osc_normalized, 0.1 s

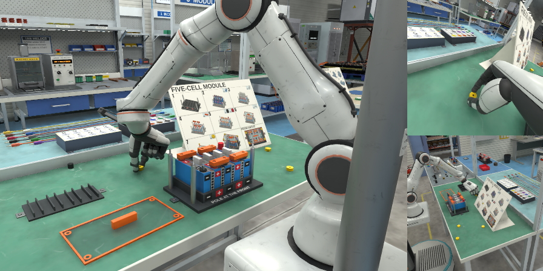R 716 126 23, 28 10 -95, 51 -86 6, 7, tips 22 46 176, 22 85 178, 9 64 89, -14 61 80, -31 59 73. Base. Camera -211 521 438, 77 -56 -30, -58 -81 1

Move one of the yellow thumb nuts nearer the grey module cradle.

[0.000, 0.000, 0.000, 0.000, 0.000, 0.000, 0.89, -0.003, -0.025, 0.006, -0.003, 0.022, 0.006, 0.000, 0.000, 0.000, 0.000, 0.000, 0.000, 0.000, 0.000, 0.000, 0.000, 0.000, 0.000]
